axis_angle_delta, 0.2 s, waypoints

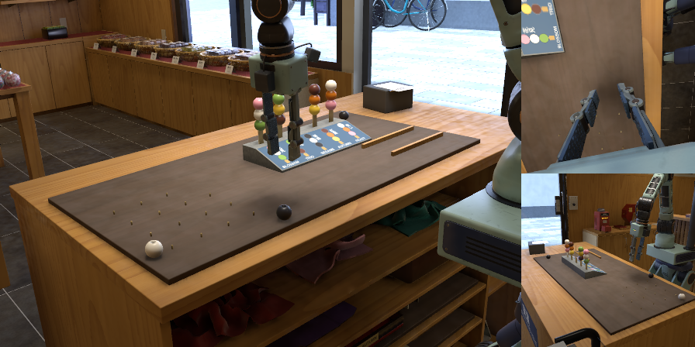R 441 189 127, 7 -10 -99, -98 -17 -5, 41. Base. Camera -357 881 468, 73 -58 -35, -63 -77 -5

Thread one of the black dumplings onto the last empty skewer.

position: -3.4 3.2 -2.2; rotation: -0.81 0.13 0.58 5.1
base: 0.0 0.0 0.0
